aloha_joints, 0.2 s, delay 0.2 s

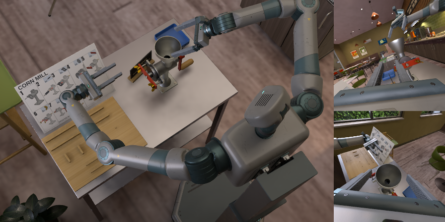R joints 103 38 -96 117 -107 45 37, 636 7 387, 44 61 -66, 81 -59 0, 128. L joints 47 37 -31 48 -39 90 -107, 710 278 249, 9 -99 7, -96 -11 -24, 42. Torso joints 839. Camera -206 607 1920, 34 -23 -91, -50 -86 4
[0.827, 0.638, -0.549, 0.840, -0.682, 1.566, -1.871, 0.33, 1.799, 0.655, -1.675, 2.047, -1.861, 0.778, 0.641, 1.00, 0.839]

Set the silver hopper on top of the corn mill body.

[0.828, 0.638, -0.550, 0.840, -0.683, 1.565, -1.870, 0.33, 1.910, 0.761, -1.637, 2.117, -1.689, 0.830, 0.566, 1.00, 0.838]
